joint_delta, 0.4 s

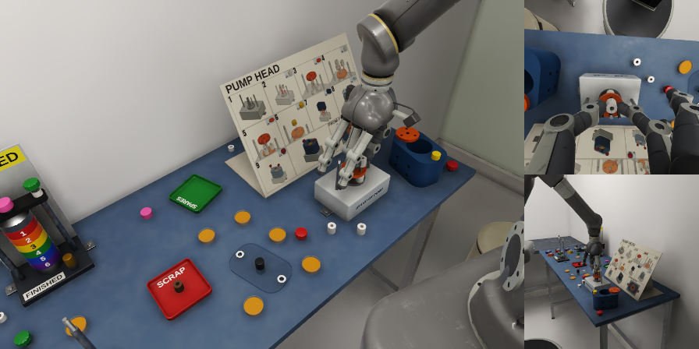R joints 44 33 37 116 -38 48 -110, 525 -92 140, -2 5 -100, -29 96 5, 15, tips 0 -20 175, 30 99 174, 0 18 178, -30 98 175. Torso joints 857. Base. Camera -13 329 703, 70 -23 -68, -37 -92 -7

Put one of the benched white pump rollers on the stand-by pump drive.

R494509493500495490508485t500506498i500498501m500491497r500498501 B500500500
